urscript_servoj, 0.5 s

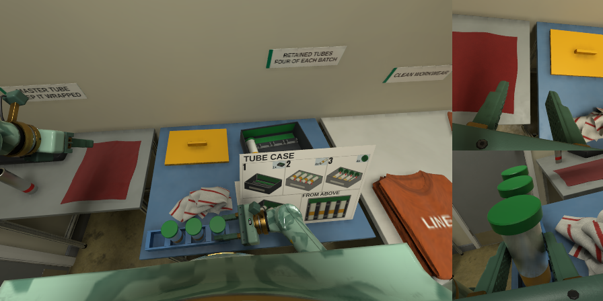R joints -12 11 -21 91 106 -77 -78, 237 8 101, 1 96 -28, 100 -1 -1, 41. L joints 5 48 6 124 81 -102 44, 436 367 321, 57 -12 -82, -19 -98 1, 47. Torso joints 509. Base. Camera 95 -6 717, 58 -5 -81, -8 -100 0
servoj([-0.2101, 0.1879, -0.3691, 1.5901, 1.8425, -1.3354, -1.3564]) # right
rq_move(159) # right
servoj([0.0909, 0.8333, 0.0991, 2.1621, 1.4148, -1.7815, 0.7634]) # left
rq_move(145) # left
set_torso([0.509])
set_base([0.000, 0.000, 0.0000])

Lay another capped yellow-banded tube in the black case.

servoj([-0.2458, 0.2619, -0.3847, 1.9071, 1.7736, -1.3388, -1.0691]) # right
rq_move(182) # right
servoj([0.0924, 0.8339, 0.0983, 2.1621, 1.4158, -1.7825, 0.7646]) # left
set_base([0.000, 0.000, 0.0006])
